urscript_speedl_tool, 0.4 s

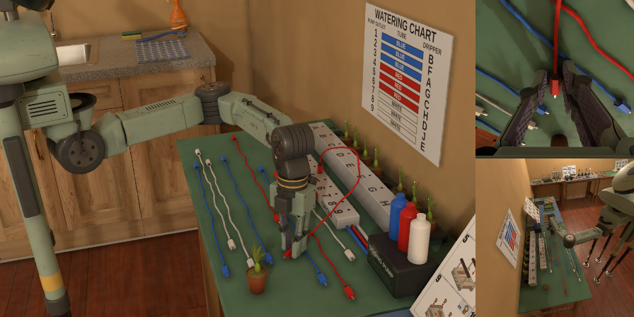R 77 698 990, -2 100 -3, 79 0 -62, 21. Base. Camera 720, -3 44 90, 100 6 0

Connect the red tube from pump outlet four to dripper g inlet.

speedl(in_tool([-0.001, 0.001, 0.008, -0.01, 0.00, 0.00]), a=5)
rq_move(255)
set_base([0.000, 0.000, 0.000])
